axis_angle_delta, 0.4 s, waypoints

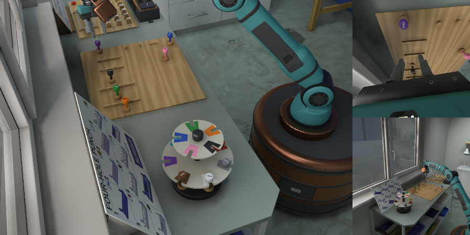R 902 -394 138, -3 29 -96, -99 -10 0, 37. Camera 1050 970 956, -23 -68 -70, -94 35 -2

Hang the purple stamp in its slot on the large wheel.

position: 0.7 -6.9 -3.4; rotation: -0.28 -0.15 -0.95 1.3
